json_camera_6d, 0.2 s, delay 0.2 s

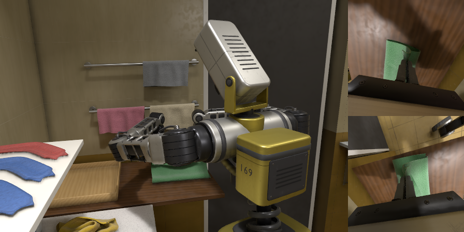R 121 203 1237, 3 96 28, 14 28 -95, 3. L -75 214 1206, 2 96 29, -14 -28 95, 4. Base. Camera 571, -3 -97 -23
{"right": {"position": [0.121, 0.203, 1.237], "rotation": [0.990, -0.064, 0.123, 0.136, 0.279, -0.951], "gripper": 0.003}, "left": {"position": [-0.075, 0.214, 1.206], "rotation": [-0.990, 0.061, -0.124, -0.136, -0.280, 0.950], "gripper": 0.004}, "base": [0.000, 0.000, 0.000]}

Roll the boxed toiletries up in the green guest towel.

{"right": {"position": [0.118, 0.210, 1.267], "rotation": [0.990, -0.064, 0.123, 0.137, 0.312, -0.940], "gripper": 0.000}, "left": {"position": [-0.079, 0.223, 1.236], "rotation": [-0.990, 0.062, -0.123, -0.136, -0.310, 0.941], "gripper": 0.006}, "base": [0.000, 0.000, 0.000]}
